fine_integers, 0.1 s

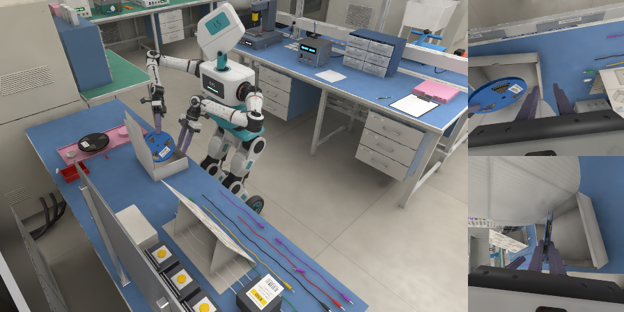R 529 -7 958, 47 66 -58, -33 -48 -81, 13. L 511 199 960, 47 0 -88, 0 100 0, 38. Base. Camera 1125 1333 1909, -51 -60 -62, -76 65 0
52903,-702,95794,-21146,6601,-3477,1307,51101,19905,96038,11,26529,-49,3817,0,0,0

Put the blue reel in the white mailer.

53277,1119,92773,-20581,6546,-3643,3,51102,19885,96063,18,26526,-61,3869,0,-5,-3
